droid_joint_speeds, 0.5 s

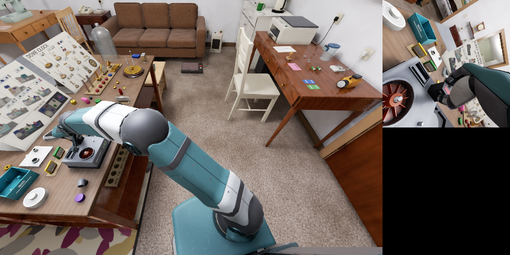R joints -52 43 73 14 -30, 518 589 104, 40 3 -92, 24 96 13, 18, tips 14 31 124, 21 64 125, 3 65 125. Torso joints 485. Base. Head -13 51. Camera 15 156 652, 62 -14 -77, -23 -97 0

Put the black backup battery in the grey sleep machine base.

[0.00, 0.02, 0.01, -0.04, 0.00, 0.96, 0.000, 0.000, 0.000, 0.000, 0.000, 0.000, 0.000, 0.000, 0.000, 0.000, 0.000, 0.000, 0.000, 0.00, 0.00]
